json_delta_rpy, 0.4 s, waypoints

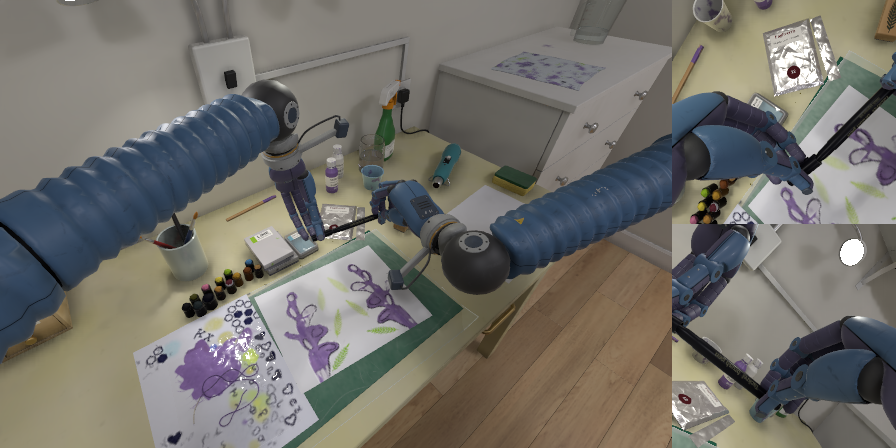R 702 -317 886, 68 -17 -71, 69 -17 70, 6, tips 15 29 144, 23 50 142, 6 51 143, -10 44 138. L 742 -193 882, -59 4 -81, -76 31 57, 12, tips 15 -28 144, 23 -55 142, 6 -55 142, -10 -50 137. Camera 364 48 1313, 59 -44 -68, -61 -79 -1

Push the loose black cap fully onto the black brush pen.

{"right": {"position": {"x": 0.0, "y": -0.3, "z": -0.1}, "rotation": {"roll": -0.1, "pitch": 0.1, "yaw": 0.0}, "grip": 0.00, "thumb": {"thumb_x": 1.2, "thumb_y": 14.0, "thumb_z": -0.8}, "index": {"index_x": -1.3, "index_y": -5.3, "index_z": -2.0}, "middle": {"middle_x": -0.4, "middle_y": -5.2, "middle_z": -2.5}, "ring": {"ring_x": 0.0, "ring_y": 0.8, "ring_z": 0.0}}, "left": {"position": {"x": -1.1, "y": -2.9, "z": -0.9}, "rotation": {"roll": 0.0, "pitch": 0.1, "yaw": -0.5}, "grip": 0.00, "thumb": {"thumb_x": 0.8, "thumb_y": -7.5, "thumb_z": -0.1}, "index": {"index_x": -0.7, "index_y": 3.9, "index_z": -1.3}, "middle": {"middle_x": -0.2, "middle_y": 2.2, "middle_z": -0.6}, "ring": {"ring_x": 0.0, "ring_y": -0.4, "ring_z": 0.0}}}
